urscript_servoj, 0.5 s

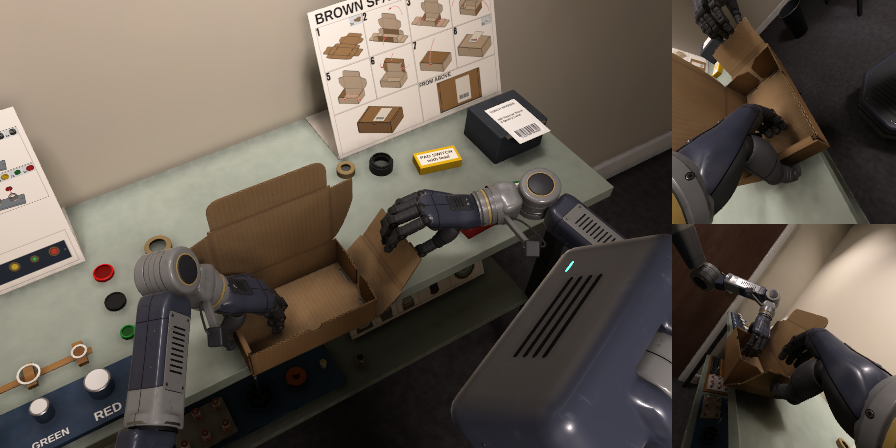R joints 69 56 -77 87 131 -62 -76, 496 -153 908, 23 68 -70, 23 66 71, 37, tips 15 20 124, 21 72 125, 4 72 125, -12 73 122, -28 75 109. L joints 30 62 -60 73 80 -90 -57, 524 110 821, 1 9 -100, 0 100 9, 62, tips 15 -8 124, 21 -85 125, 4 -86 125, -12 -86 122, -28 -88 109. Torso joints 468. Base. Camera -47 258 1758, 57 -31 -76, -50 -87 -2
servoj([1.1996, 0.9751, -1.3506, 1.5159, 2.2924, -1.0768, -1.3258]) # right
rq_move(157) # right
set_thumb([0.015, 0.020, 0.124]) # right
set_index([0.021, 0.072, 0.125]) # right
set_middle([0.004, 0.072, 0.125]) # right
set_ring([-0.012, 0.073, 0.122]) # right
set_little([-0.028, 0.075, 0.109]) # right
servoj([0.5315, 1.0895, -1.0459, 1.2683, 1.4019, -1.5626, -0.9962]) # left
rq_move(89) # left
set_thumb([0.015, -0.008, 0.124]) # left
set_index([0.021, -0.085, 0.125]) # left
set_middle([0.004, -0.086, 0.125]) # left
set_ring([-0.012, -0.086, 0.122]) # left
set_little([-0.028, -0.088, 0.109]) # left
set_torso([0.468])
set_base([0.000, 0.000, 0.0000])

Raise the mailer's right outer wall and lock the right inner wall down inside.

servoj([0.9444, 1.0768, -1.2843, 1.4189, 2.3407, -1.0870, -1.2889]) # right
rq_move(166) # right
set_thumb([0.016, 0.024, 0.124]) # right
set_little([-0.028, 0.074, 0.109]) # right
servoj([0.5228, 1.0841, -1.0749, 1.2599, 1.3713, -1.5635, -0.9955]) # left
rq_move(81) # left
set_index([0.023, -0.089, 0.126]) # left
set_middle([0.003, -0.088, 0.126]) # left
set_little([-0.028, -0.089, 0.110]) # left
set_torso([0.467])
set_base([0.000, 0.000, 0.0004])
